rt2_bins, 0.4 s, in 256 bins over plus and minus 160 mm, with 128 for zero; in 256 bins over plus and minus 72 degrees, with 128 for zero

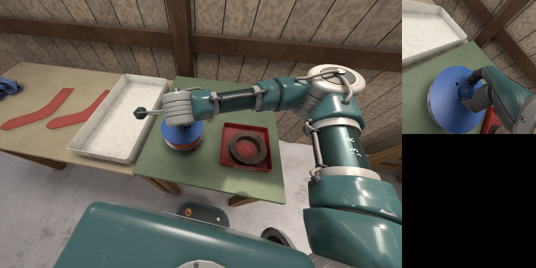R 411 149 954, 0 0 -100, 96 28 0, 32, tips 16 23 124, 23 70 125, 6 69 125, -10 43 56, -22 42 51. Base. Camera 121 13 1383, 51 11 -85, 20 -98 0

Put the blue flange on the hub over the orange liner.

0 128 127 121 128 128 128 209 128 128 128 128 128 128 128 128 128 128 128 128 128 128 128 128 128 128
